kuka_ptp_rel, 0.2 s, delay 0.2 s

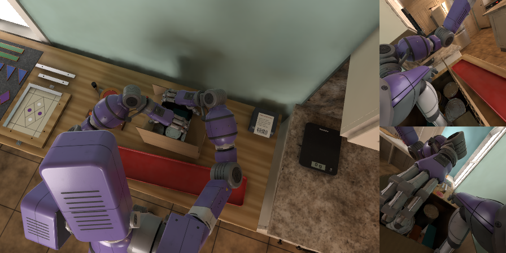R joints 78 19 -40 72 85 -82 -51, 556 -10 199, 1 18 -98, 5 98 18, 96, tips 13 -36 106, 21 130 107, 4 130 108, -15 132 103. L joints 68 28 -40 100 86 -81 -39, 452 8 201, -1 -19 -98, 2 98 -19, 96, tips 17 37 106, 22 -131 106, 4 -130 108, -13 -131 104. Torso joints 478. Base. Camera 132 -187 1219, 33 10 -94, 31 -95 1

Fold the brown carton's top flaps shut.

R: PTP_REL {A1 0.06, A2 -1.07, A3 -2.71, A4 -1.63, A5 -3.25, A6 0.24, A7 0.15}
L: PTP_REL {A1 -0.94, A2 -0.39, A3 -1.43, A4 -1.20, A5 -2.12, A6 0.88, A7 -0.65}
L: SET_thumb({thumb_x -1.2, thumb_y -0.6, thumb_z 0.4})
